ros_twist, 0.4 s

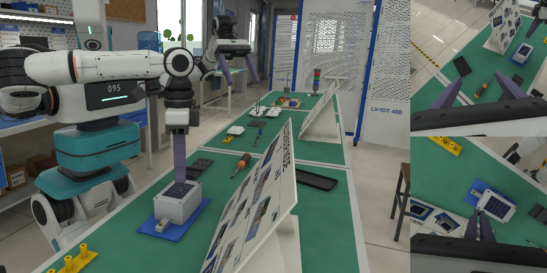R 532 -122 135, 1 0 -100, -61 80 -1, 8. L 441 323 311, 56 -32 -76, -50 -87 0, 94. Base. Camera 959 -608 427, -57 77 -29, 81 59 1

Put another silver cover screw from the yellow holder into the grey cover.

right_twist: {linear: {x: 0.000, y: -0.001, z: -0.049}, angular: {x: 0.00, y: 0.00, z: 0.00}}
right_gripper: {position: 0.000}
left_twist: {linear: {x: 0.000, y: 0.000, z: 0.000}, angular: {x: 0.00, y: 0.00, z: 0.00}}
left_gripper: {position: 0.094}
cmd_vel: {linear: {x: 0.000, y: 0.000}, angular: {z: 0.000}}
